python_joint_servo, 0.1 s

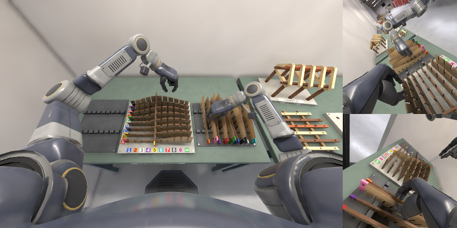R joints 65 53 -76 84 88 -89 -76, 436 -244 97, -1 0 -100, 0 100 0, 16, tips 15 31 124, 24 62 125, 6 62 125, -10 40 66, -21 39 59. L joints 22 79 -72 69 101 -78 -45, 522 8 238, -5 0 -100, -1 100 0, 10, tips 15 -29 124, 15 -64 125, 7 -44 74, -10 -40 66, -21 -39 60. Torso joints 673. Base. Head 0 57. Camera 104 -1 664, 54 0 -84, 0 -100 0
right.servo_j([1.135, 0.925, -1.322, 1.469, 1.530, -1.561, -1.328])
right.gripper.move(0.016)
right.move_thumb(0.015, 0.031, 0.124)
right.move_index(0.024, 0.062, 0.125)
right.move_middle(0.006, 0.062, 0.125)
right.move_ring(-0.010, 0.040, 0.066)
right.move_little(-0.021, 0.039, 0.059)
left.servo_j([0.385, 1.383, -1.260, 1.210, 1.768, -1.356, -0.786])
left.gripper.move(0.010)
left.move_thumb(0.015, -0.029, 0.124)
left.move_index(0.015, -0.064, 0.125)
left.move_middle(0.007, -0.044, 0.074)
left.move_ring(-0.010, -0.040, 0.066)
left.move_little(-0.021, -0.039, 0.060)
torso.move(0.673)
base.move(0.000, 0.000, 0.000)
head.move(0.001, 1.000)

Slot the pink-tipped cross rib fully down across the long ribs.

right.servo_j([1.135, 0.914, -1.329, 1.459, 1.519, -1.553, -1.341])
right.move_thumb(0.015, 0.032, 0.125)
right.move_index(0.024, 0.062, 0.126)
right.move_ring(-0.010, 0.040, 0.065)
left.move_index(0.015, -0.064, 0.126)
left.move_middle(0.006, -0.044, 0.074)
left.move_little(-0.021, -0.039, 0.059)
